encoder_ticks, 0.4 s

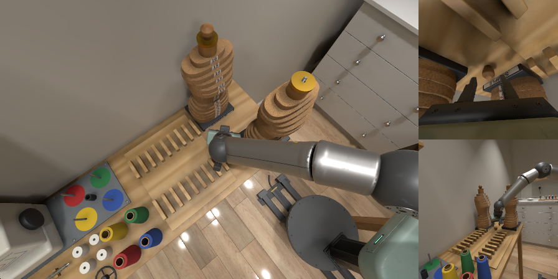R joints -31 66 -1 64 -42 50 104, 695 245 53, 37 -39 -84, 72 69 0, 48. Torso joints 543. Base. Camera 505 450 756, 28 -19 -94, -61 -79 -2
1696,2800,2031,2780,1571,2614,3236,48,543,0,0,2048

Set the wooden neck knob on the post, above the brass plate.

1701,2816,2030,2768,1570,2607,3233,48,543,0,0,2048
